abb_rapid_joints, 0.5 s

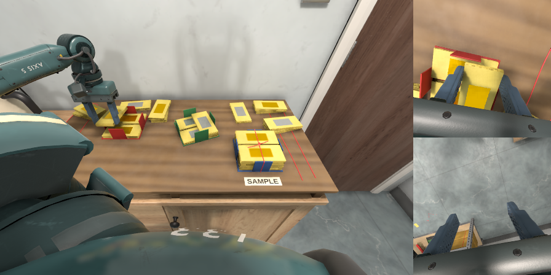R joints 119 100 -88 131 -73 115 -85, 252 -399 1039, 1 0 -100, 87 50 1, 76. L joints 93 105 -91 100 -86 99 -149, 266 560 928, -11 -8 -99, -58 82 0, 55. Torso joints 351. Base. Head 35 45. Camera 96 47 1282, 58 41 -71, 57 -82 0
T_ROB_R: MoveAbsJ [119.5,99.9,-88.4,131.2,-72.9,115.5,-84.9], vmax, fine, tool0;
T_ROB_R: g_MoveTo 76.0;
T_ROB_L: MoveAbsJ [93.1,104.6,-90.8,100.4,-86.5,98.7,-148.5], vmax, fine, tool0;
T_ROB_L: g_MoveTo 55.2;
Set_torso [351.4];
Set_base [0.0,0.0,0.0];
Set_head [34.9,45.0];

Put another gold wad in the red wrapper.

T_ROB_L: MoveAbsJ [90.8,107.8,-94.7,104.5,-90.0,88.2,-148.0], vmax, fine, tool0;
T_ROB_L: g_MoveTo 52.3;
Set_base [-0.1,0.0,0.0];
